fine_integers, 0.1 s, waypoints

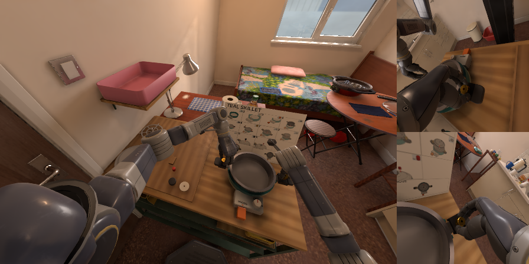R 516 -271 103, -1 1 -100, 56 -83 -1, 19, tips 16 29 125, 25 63 126, 6 63 125, -10 42 56, -22 41 51. L 521 13 103, 1 -1 -100, 73 69 0, 20, tips 16 -29 124, 25 -64 126, 7 -64 126, -10 -42 56, -22 -42 51. Base. Camera 113 23 674, 69 21 -69, 30 -96 0
51604,-27101,10315,-29942,-9114,44,1914,1588,2917,12452,2459,6340,12570,587,6322,12512,-1024,4238,5627,-2187,4131,5096,52094,1322,10298,12398,28741,-122,1951,1604,-2931,12399,2471,-6405,12569,652,-6357,12576,-1046,-4227,5609,-2216,-4160,5082,0,0,0

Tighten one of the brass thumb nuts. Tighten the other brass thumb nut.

51575,-27099,10338,-29982,-8997,51,2455,1588,2617,12452,2459,6740,12570,587,6722,12512,-1037,4114,5617,-2115,4053,5145,52006,1405,10292,12370,28848,-1,2502,1604,-2531,12399,2471,-6705,12569,652,-6657,12576,-972,-4178,5672,-2181,-4158,5068,0,29,-1
